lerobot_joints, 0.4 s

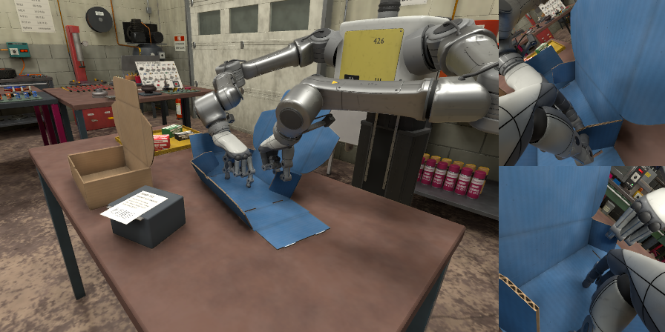R joints 62 41 -68 95 99 -58 -49, 593 -41 18, 1 1 -100, -26 97 0, 46, tips 12 8 133, 15 94 135, 6 47 80, -11 44 71. L joints 61 53 -65 110 100 -60 -31, 549 108 68, -11 4 -99, 6 100 3, 0, tips 19 -44 122, 20 -57 123, 7 -48 69, -11 -45 62. Torso joints 701. Base. Camera 988 640 383, -50 -78 -38, -84 54 1
{"right_j1.pos": 62.3, "right_j2.pos": 40.5, "right_j3.pos": -68.4, "right_j4.pos": 95.3, "right_j5.pos": 99.2, "right_j6.pos": -58.0, "right_j7.pos": -49.1, "right_grip.pos": 45, "right_thumb_x.pos": 11.6, "right_thumb_y.pos": 7.9, "right_thumb_z.pos": 133.3, "right_index_x.pos": 15.2, "right_index_y.pos": 93.9, "right_index_z.pos": 134.6, "right_middle_x.pos": 6.5, "right_middle_y.pos": 46.9, "right_middle_z.pos": 79.8, "right_ring_x.pos": -10.7, "right_ring_y.pos": 43.5, "right_ring_z.pos": 71.0, "left_j1.pos": 60.5, "left_j2.pos": 53.0, "left_j3.pos": -64.6, "left_j4.pos": 109.5, "left_j5.pos": 99.7, "left_j6.pos": -60.2, "left_j7.pos": -31.3, "left_grip.pos": 0, "left_thumb_x.pos": 18.6, "left_thumb_y.pos": -44.1, "left_thumb_z.pos": 122.1, "left_index_x.pos": 19.8, "left_index_y.pos": -57.3, "left_index_z.pos": 123.0, "left_middle_x.pos": 7.2, "left_middle_y.pos": -47.6, "left_middle_z.pos": 69.0, "left_ring_x.pos": -10.6, "left_ring_y.pos": -44.8, "left_ring_z.pos": 61.7, "t1.pos": 700.8, "forward.pos": 0.0, "left.pos": 0.0, "turn_left.pos": 0.0}

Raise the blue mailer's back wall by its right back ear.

{"right_j1.pos": 61.3, "right_j2.pos": 40.1, "right_j3.pos": -68.2, "right_j4.pos": 94.0, "right_j5.pos": 100.4, "right_j6.pos": -58.2, "right_j7.pos": -51.3, "right_grip.pos": 43, "right_thumb_x.pos": 11.7, "right_thumb_y.pos": 10.4, "right_thumb_z.pos": 133.0, "right_index_x.pos": 18.5, "right_index_y.pos": 95.0, "right_index_z.pos": 134.7, "right_middle_x.pos": 6.5, "right_middle_y.pos": 46.6, "right_middle_z.pos": 80.4, "right_ring_x.pos": -10.7, "right_ring_y.pos": 44.2, "right_ring_z.pos": 71.4, "left_j1.pos": 63.1, "left_j2.pos": 44.5, "left_j3.pos": -64.5, "left_j4.pos": 96.6, "left_j5.pos": 107.3, "left_j6.pos": -71.3, "left_j7.pos": -50.4, "left_grip.pos": 0, "left_thumb_x.pos": 21.5, "left_thumb_y.pos": -70.7, "left_thumb_z.pos": 107.9, "left_index_x.pos": 24.7, "left_index_y.pos": -33.6, "left_index_z.pos": 106.5, "left_middle_x.pos": 7.2, "left_middle_y.pos": -48.2, "left_middle_z.pos": 67.9, "left_ring_x.pos": -10.7, "left_ring_y.pos": -46.2, "left_ring_z.pos": 60.2, "t1.pos": 699.3, "forward.pos": -0.1, "left.pos": 0.0, "turn_left.pos": 0.0}
